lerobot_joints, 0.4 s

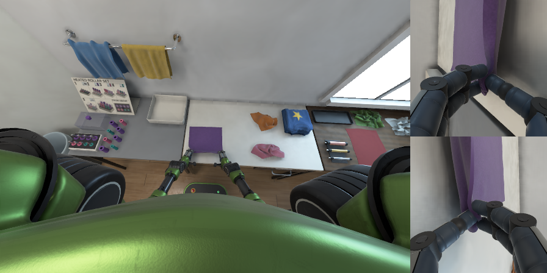R joints -22 -19 76 6 -35 6, 403 -96 832, 84 26 -47, 49 0 87, 0, tips 0 -9 145, 12 0 146, -12 4 146. L joints -13 -20 76 12 -35 -8, 404 124 831, 84 -26 -47, -49 0 -87, 0, tips 0 16 143, 12 1 145, -12 0 146. Torso joints 843. Base. Head 3 66. Camera 90 3 1826, 41 2 -91, 5 -100 0
{"right_j1.pos": -21.8, "right_j2.pos": -18.6, "right_j3.pos": 75.6, "right_j4.pos": 6.1, "right_j5.pos": -34.8, "right_j6.pos": 5.9, "right_grip.pos": 0, "right_thumb_x.pos": 0.0, "right_thumb_y.pos": -9.3, "right_thumb_z.pos": 145.1, "right_index_x.pos": 11.5, "right_index_y.pos": 0.3, "right_index_z.pos": 146.4, "right_middle_x.pos": -11.5, "right_middle_y.pos": 4.1, "right_middle_z.pos": 146.1, "left_j1.pos": -12.6, "left_j2.pos": -19.5, "left_j3.pos": 75.9, "left_j4.pos": 12.3, "left_j5.pos": -35.3, "left_j6.pos": -8.1, "left_grip.pos": 0, "left_thumb_x.pos": 0.0, "left_thumb_y.pos": 15.6, "left_thumb_z.pos": 142.6, "left_index_x.pos": 11.5, "left_index_y.pos": 1.5, "left_index_z.pos": 144.8, "left_middle_x.pos": -11.5, "left_middle_y.pos": -0.3, "left_middle_z.pos": 146.3, "t1.pos": 843.1, "forward.pos": 0.0, "left.pos": 0.0, "turn_left.pos": 0.0, "pan.pos": 2.8, "tilt.pos": 65.9}

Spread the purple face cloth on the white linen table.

{"right_j1.pos": -23.8, "right_j2.pos": -19.7, "right_j3.pos": 74.3, "right_j4.pos": 4.3, "right_j5.pos": -31.0, "right_j6.pos": 8.8, "right_grip.pos": 0, "right_thumb_x.pos": 0.0, "right_thumb_y.pos": 16.1, "right_thumb_z.pos": 130.3, "right_index_x.pos": 11.5, "right_index_y.pos": -19.2, "right_index_z.pos": 135.2, "right_middle_x.pos": -11.5, "right_middle_y.pos": -14.2, "right_middle_z.pos": 135.8, "left_j1.pos": -13.4, "left_j2.pos": -20.8, "left_j3.pos": 74.6, "left_j4.pos": 12.8, "left_j5.pos": -31.5, "left_j6.pos": -8.8, "left_grip.pos": 0, "left_thumb_x.pos": 0.0, "left_thumb_y.pos": -3.2, "left_thumb_z.pos": 133.7, "left_index_x.pos": 11.5, "left_index_y.pos": 16.1, "left_index_z.pos": 136.5, "left_middle_x.pos": -11.5, "left_middle_y.pos": 17.1, "left_middle_z.pos": 135.7, "t1.pos": 843.1, "forward.pos": -0.1, "left.pos": 0.2, "turn_left.pos": 0.0, "pan.pos": 2.8, "tilt.pos": 65.9}
